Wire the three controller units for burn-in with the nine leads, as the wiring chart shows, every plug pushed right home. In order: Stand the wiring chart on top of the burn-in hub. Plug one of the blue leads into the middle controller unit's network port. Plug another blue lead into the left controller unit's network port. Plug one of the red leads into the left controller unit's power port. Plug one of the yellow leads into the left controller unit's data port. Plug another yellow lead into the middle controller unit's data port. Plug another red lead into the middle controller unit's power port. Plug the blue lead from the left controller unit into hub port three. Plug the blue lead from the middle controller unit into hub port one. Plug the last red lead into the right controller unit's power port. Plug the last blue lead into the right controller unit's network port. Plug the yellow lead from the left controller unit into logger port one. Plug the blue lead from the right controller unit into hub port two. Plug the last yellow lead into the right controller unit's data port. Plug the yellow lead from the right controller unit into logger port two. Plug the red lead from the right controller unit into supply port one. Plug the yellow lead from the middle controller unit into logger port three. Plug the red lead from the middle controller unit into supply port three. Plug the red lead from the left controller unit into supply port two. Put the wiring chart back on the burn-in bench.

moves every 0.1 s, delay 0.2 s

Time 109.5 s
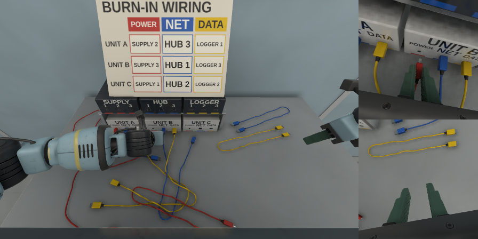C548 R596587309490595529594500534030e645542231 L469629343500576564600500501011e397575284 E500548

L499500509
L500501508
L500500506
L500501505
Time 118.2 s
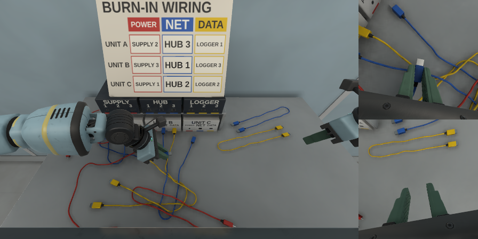C548 R596587309490595529594500534030e645542231 L489621315547587515531500405014e391558287 E500548

L512472505500473500500
L509471507500473500500
L506473509500473500500
L503477514500473500500e522489512
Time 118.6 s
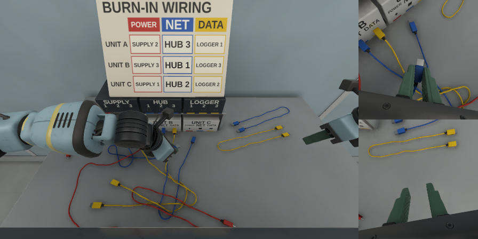C548 R596587309490595529594500534030e645542231 L495609317537587533566500425014e399556292 E500548

L500481520500473500500e521489511
L498486525500473500500e521492510
L497493528500474500500
L497498529500476500500
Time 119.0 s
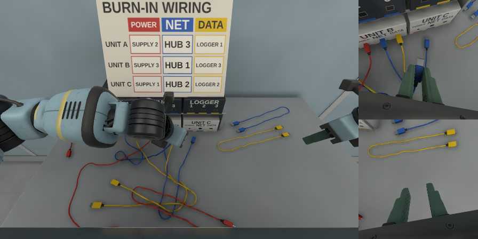C548 R596587309490595529594500534030e645542231 L496600324521587545591500458014e409552296 E500548

L498502528500479500500
L499504524501485500500
L499504518501490500500
L499504512500494499500
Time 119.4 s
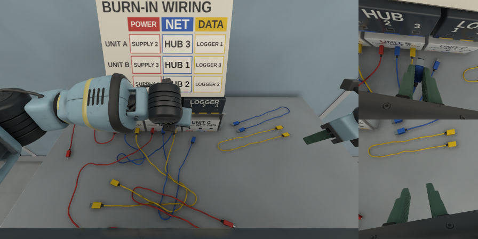C548 R596587309490595529594500534030e645542231 L495599336504587549600500492014e417553299 E500548

L500503507500497499500
L500501503
hold
L500500500
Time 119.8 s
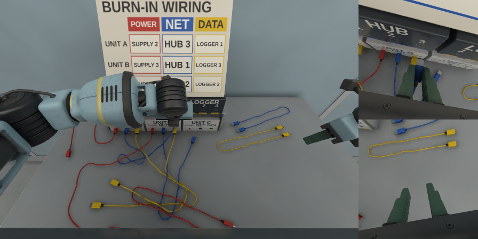C548 R596587309490595529594500534030e645542231 L494601341500587550600500500014e419554299 E500548

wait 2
L499500502
L499500504
L498499506499499500500
L497499508
L497499510
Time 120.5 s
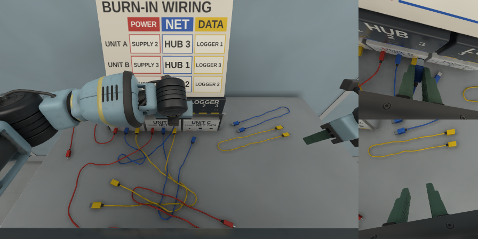C548 R596587309490595529594500534030e645542231 L494601342500587549600500500014e419554299 E500548

L498500510
L500500509
L500500508e504495501
L500500509
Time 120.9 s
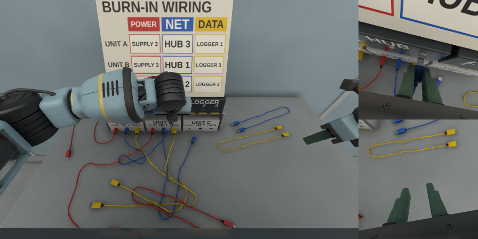C548 R596587309490595529594500534030e645542231 L493600347500587549600500500014e419553299 E500548

L500500511
L500500511
L500500513
L500500511
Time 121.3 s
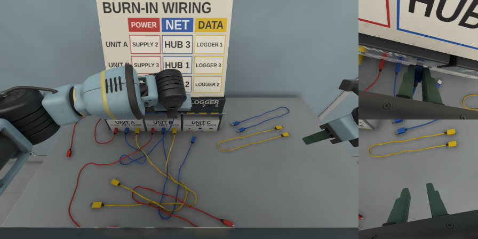C548 R596587310490595529594500534030e645542231 L493601350500588548600500500014e420553300 E500548

L499500512
L499500512502499500500
hold
hold
